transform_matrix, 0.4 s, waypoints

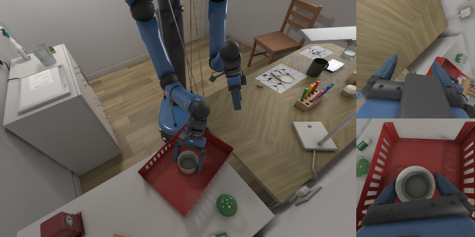R 730 -320 805, 42 -48 -77, -75 -66 0, 94. L 613 -4 892, 50 0 -87, 66 -64 38, 94. Camera 985 -426 1434, -60 21 -77, 42 90 -8
right matrix: 0.505 -0.753 0.421 0.730 -0.579 -0.658 -0.482 -0.320 0.640 0.000 -0.768 0.805; gripper: 0.094
left matrix: 0.557 0.663 0.500 0.613 0.766 -0.643 0.000 -0.004 0.321 0.383 -0.866 0.892; gripper: 0.094

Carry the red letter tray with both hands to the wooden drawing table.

right matrix: 0.505 -0.753 0.421 0.719 -0.579 -0.658 -0.482 -0.312 0.640 0.000 -0.768 0.835
